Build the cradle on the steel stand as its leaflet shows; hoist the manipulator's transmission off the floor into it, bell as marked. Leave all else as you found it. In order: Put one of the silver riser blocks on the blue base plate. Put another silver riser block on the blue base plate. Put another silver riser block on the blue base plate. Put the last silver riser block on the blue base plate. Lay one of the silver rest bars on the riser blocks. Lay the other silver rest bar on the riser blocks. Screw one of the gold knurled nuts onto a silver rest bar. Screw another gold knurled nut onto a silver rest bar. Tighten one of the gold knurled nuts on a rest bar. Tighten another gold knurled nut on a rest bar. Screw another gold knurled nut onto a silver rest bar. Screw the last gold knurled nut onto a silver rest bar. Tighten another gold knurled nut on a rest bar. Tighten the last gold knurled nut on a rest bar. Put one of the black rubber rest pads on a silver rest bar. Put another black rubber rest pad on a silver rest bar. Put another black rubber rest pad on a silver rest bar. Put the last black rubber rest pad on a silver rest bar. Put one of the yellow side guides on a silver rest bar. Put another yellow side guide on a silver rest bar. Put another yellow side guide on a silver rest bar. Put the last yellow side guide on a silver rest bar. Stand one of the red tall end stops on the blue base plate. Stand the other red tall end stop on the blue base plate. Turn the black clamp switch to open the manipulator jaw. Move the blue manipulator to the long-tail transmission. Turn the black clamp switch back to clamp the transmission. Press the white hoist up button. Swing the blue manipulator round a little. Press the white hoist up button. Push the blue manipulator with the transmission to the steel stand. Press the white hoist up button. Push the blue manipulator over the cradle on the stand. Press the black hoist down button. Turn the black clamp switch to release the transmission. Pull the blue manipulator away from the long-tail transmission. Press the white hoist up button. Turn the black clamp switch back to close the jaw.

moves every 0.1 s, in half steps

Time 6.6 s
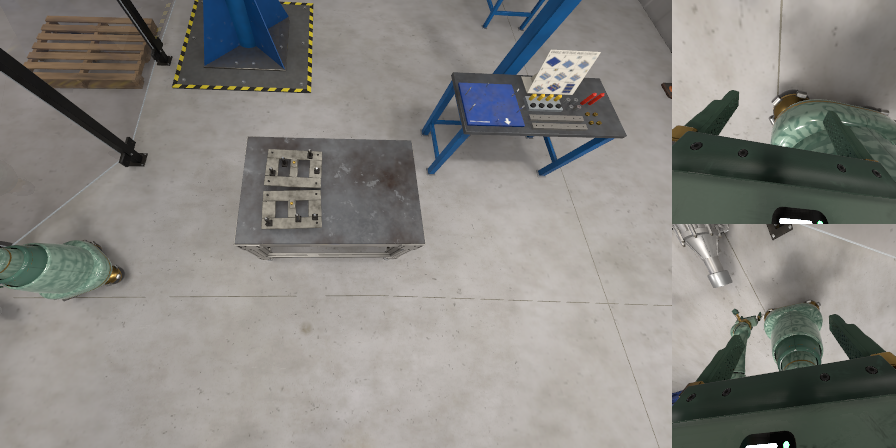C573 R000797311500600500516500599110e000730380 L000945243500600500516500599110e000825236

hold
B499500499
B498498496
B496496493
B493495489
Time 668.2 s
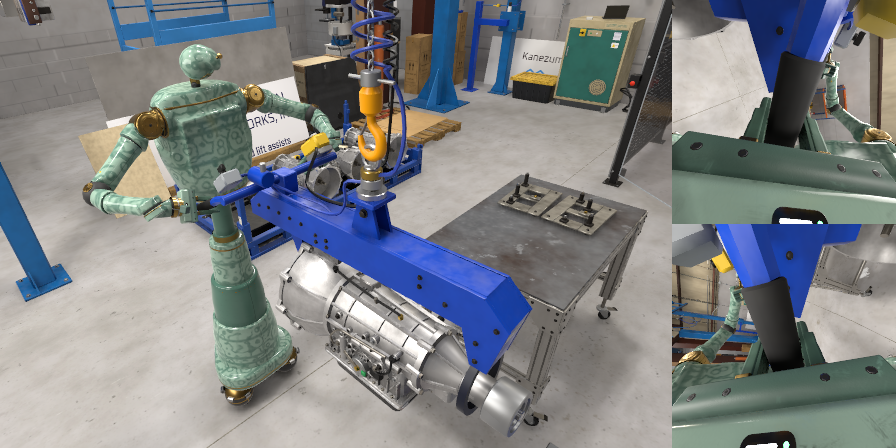C531 R388677583579527555510583445034e281665589 L458678654444528422444418510034e463654765

hold
B501500500
B503500500
B504500500
B506500500
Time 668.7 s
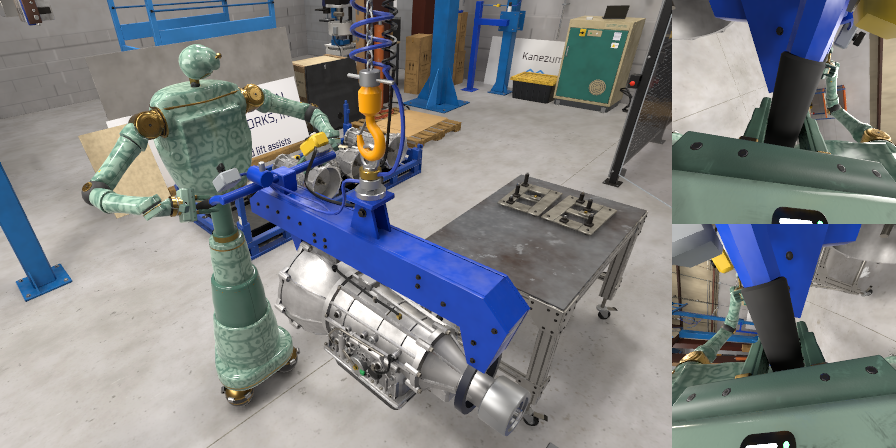C531 R387676584579527555510583445034e281664588 L457677655445528422444418510034e464654765

B507500500
B508500500
B510500500
B510500500
B510500500
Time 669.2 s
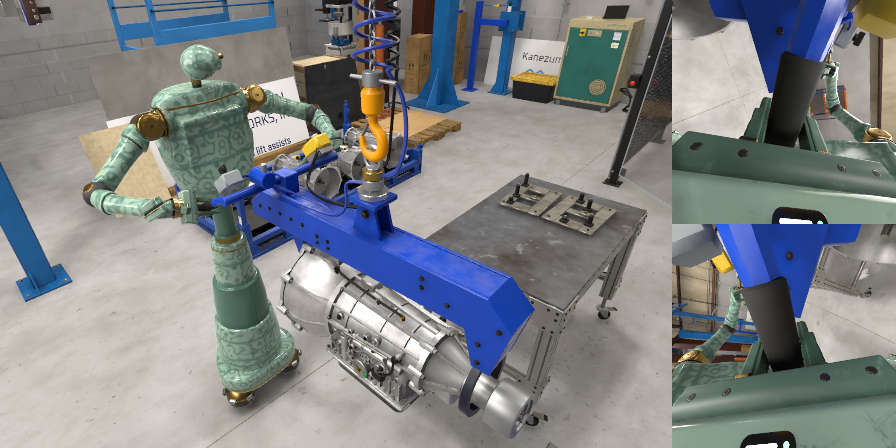C531 R390677582579527555510582444034e284665585 L460678653445528422444418510034e467654762

B510500500
B510500500
B510500500
B509500500
B508500500
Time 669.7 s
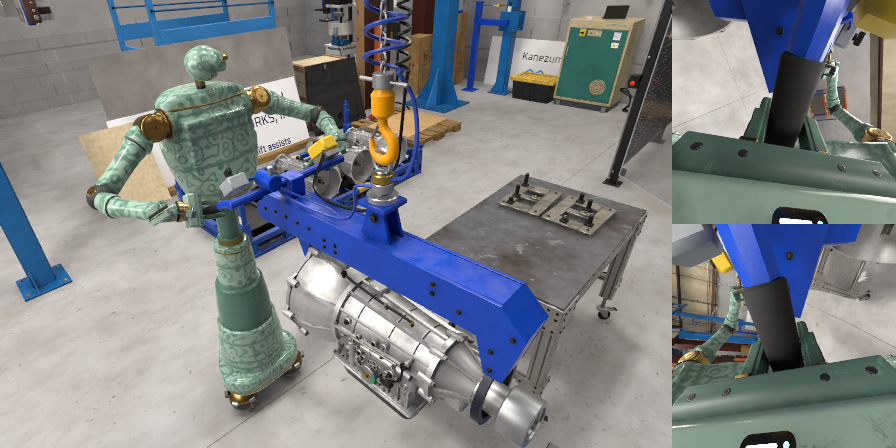C531 R396677576579527555510583445034e289665581 L466678647445528422444418510034e471654757

B507500500
B506500500
B504499500
B503499500
hold
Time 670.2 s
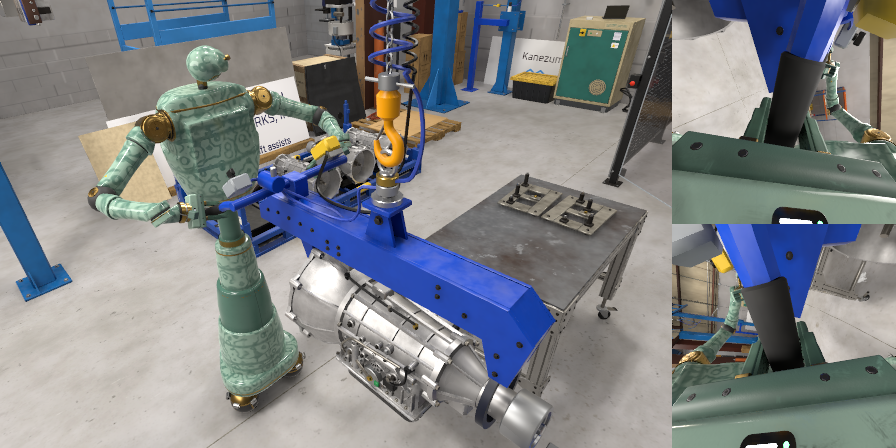C531 R398676573579527555510583445034e291664578 L468677644444528422444418510034e473654755

hold
B501500500
B503500500
B504500500
B506500500
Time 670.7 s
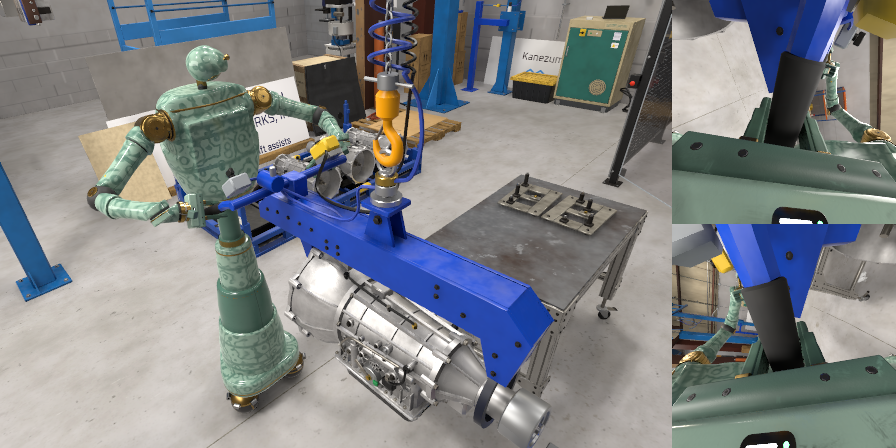C531 R398676574579527555510583445034e291664578 L468677645445528422444418510034e474654754

B507500500
B508500500
L514506486 B509500500
B510500500
B511500500
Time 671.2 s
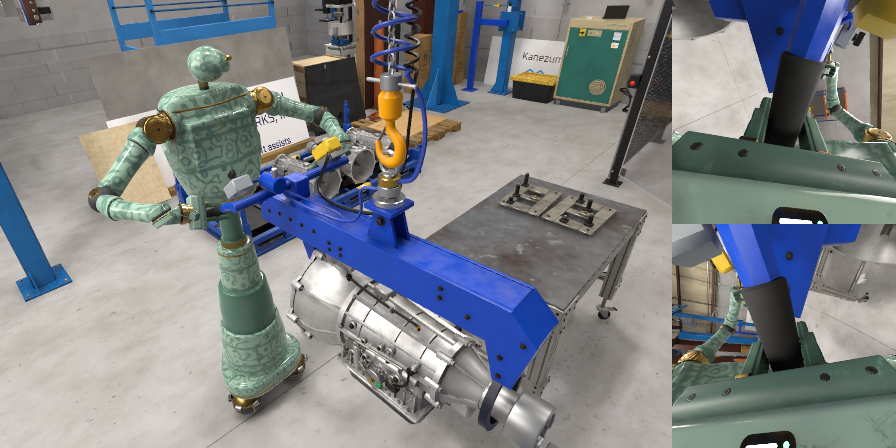C531 R400677571579527555510582444034e294665575 L470678642445528422444418510034e477654751

B510500500
B510500500
B510500500
B509500500
B508500500
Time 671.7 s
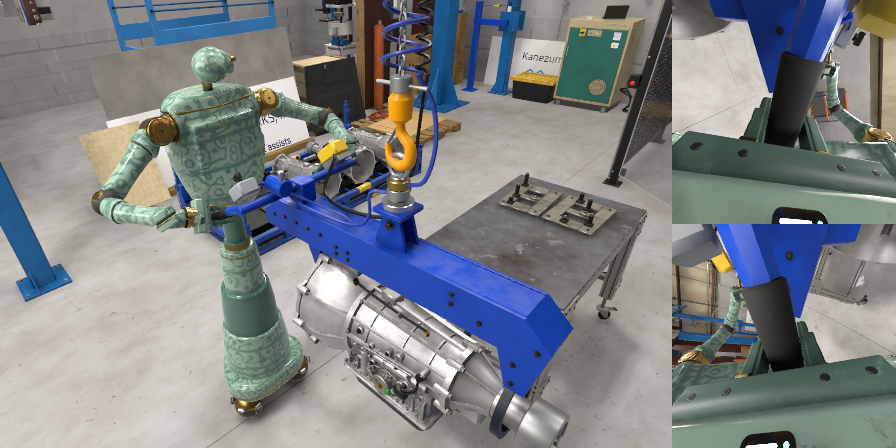C531 R406677566579527555510583444034e299665571 L476678636445528422444418510034e481654747

B507500500
B506500500
B505500500
B503500500
B502500500
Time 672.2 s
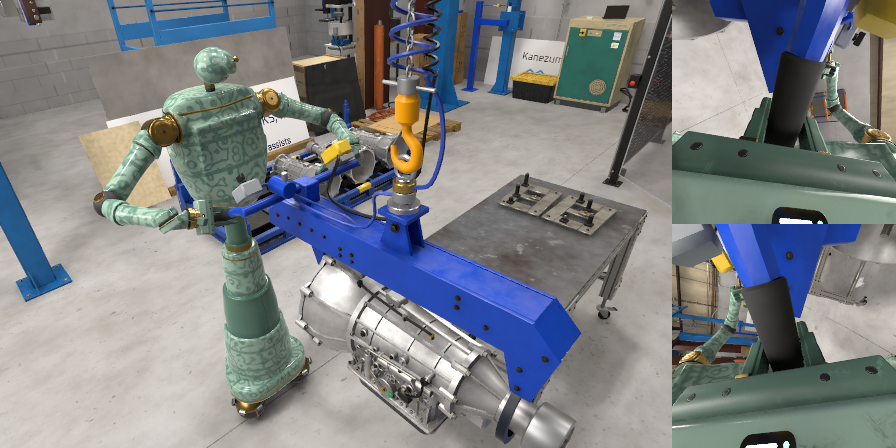C531 R408676563579527555510583445034e301664568 L478677634445528422444418510034e484654744

hold
hold
B502500500
B504500500
L504506498498502500500 B505500500
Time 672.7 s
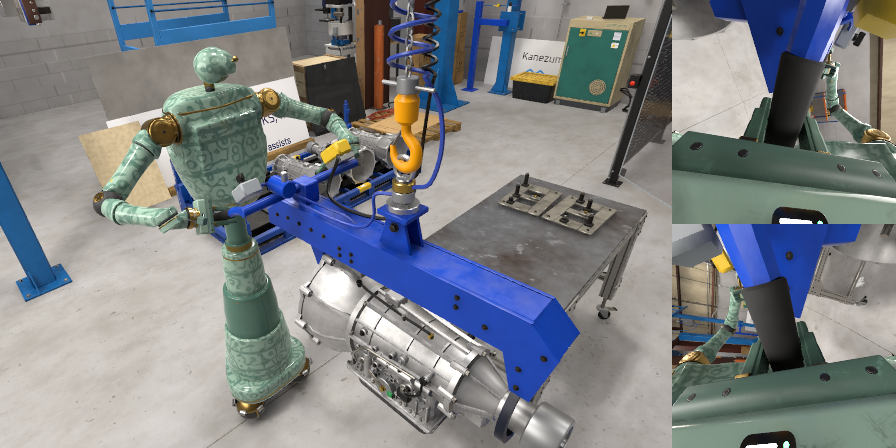C531 R408676563579527555510583445034e302664567 L478677634445528422444418510034e484654744

B507500500
B509500500
B509500500
B509500500
B510499500
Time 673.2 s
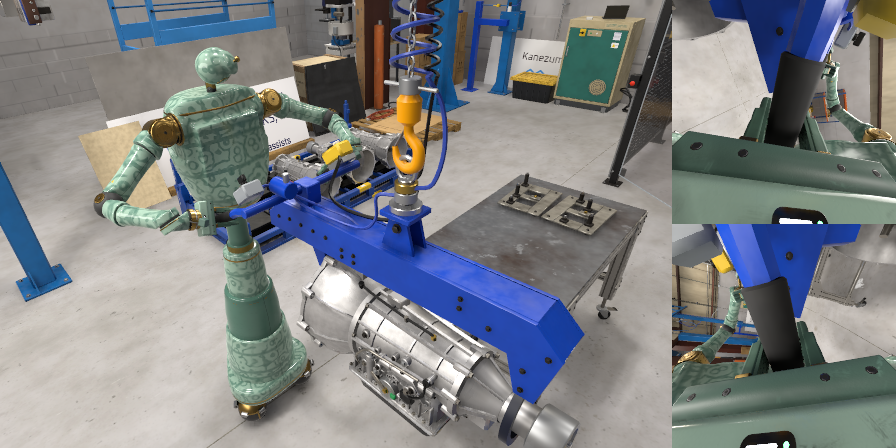C531 R410677561579527555510582444034e304665565 L480678632445528422444418510034e487654741

B511499500
B511500500
B510500500
B509500500
B508500500
